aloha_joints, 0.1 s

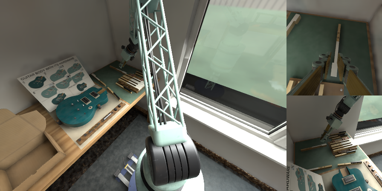R joints 43 47 97 -109 -25 74, 829 -558 958, 59 1 -81, 0 -100 -1, 21. Torso joints 146. Base. Camera 28 145 1577, 42 -56 -72, -80 -60 0
[0.750, 0.821, 1.685, -1.897, -0.442, 1.287, 0.12, 0.146, 0.000, 0.000, 0.000]

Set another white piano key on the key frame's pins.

[0.717, 0.872, 1.593, -1.913, -0.431, 1.344, 0.12, 0.146, 0.000, 0.000, 0.000]
